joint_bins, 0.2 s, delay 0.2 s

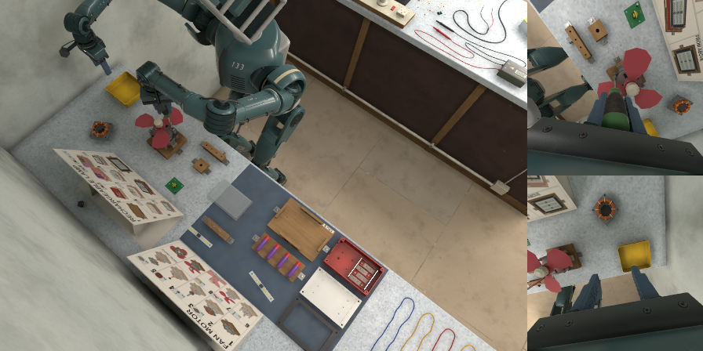R joints 131 53 -119 90 -66 95 22, 471 -323 295, 1 0 -100, 18 -98 0, 56. L joints 119 6 -101 92 119 -82 137, 388 -49 247, 0 0 -100, 84 -55 0, 29. Torso joints 366. Base. Camera 599 780 1422, -25 -31 -92, -77 64 0

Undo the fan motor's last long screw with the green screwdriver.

128 128 128 128 128 128 128 129 120 128 137 126 120 120 59 2 128 128 128 128
